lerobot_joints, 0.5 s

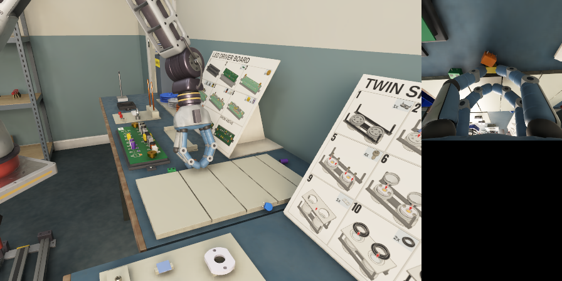R joints 51 35 116 -38 34 30, 546 -439 21, -25 -23 -94, 66 -75 0, 14, tips 18 -16 146, 18 15 146, -18 7 143, -18 -6 144. Torso joints 361. Base. Camera -45 -692 339, 87 32 -37, 35 -94 0
{"j1.pos": 50.9, "j2.pos": 34.7, "j3.pos": 116.3, "j4.pos": -37.9, "j5.pos": 33.9, "j6.pos": 30.3, "grip.pos": 11, "thumb_x.pos": 18.0, "thumb_y.pos": -15.6, "thumb_z.pos": 146.2, "index_x.pos": 18.4, "index_y.pos": 14.8, "index_z.pos": 146.2, "middle_x.pos": -18.4, "middle_y.pos": 7.1, "middle_z.pos": 143.3, "ring_x.pos": -18.4, "ring_y.pos": -6.1, "ring_z.pos": 143.5, "t1.pos": 360.6, "forward.pos": 0.0, "left.pos": 0.0, "turn_left.pos": 0.0}

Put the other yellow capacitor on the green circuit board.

{"j1.pos": 51.7, "j2.pos": 32.2, "j3.pos": 116.4, "j4.pos": -36.2, "j5.pos": 35.4, "j6.pos": 27.0, "grip.pos": 0, "thumb_x.pos": 18.0, "thumb_y.pos": -11.1, "thumb_z.pos": 144.7, "index_x.pos": 18.4, "index_y.pos": 8.1, "index_z.pos": 144.1, "middle_x.pos": -18.4, "middle_y.pos": 9.1, "middle_z.pos": 144.0, "ring_x.pos": -18.4, "ring_y.pos": -7.6, "ring_z.pos": 144.2, "t1.pos": 360.6, "forward.pos": 0.0, "left.pos": 0.0, "turn_left.pos": 0.0}
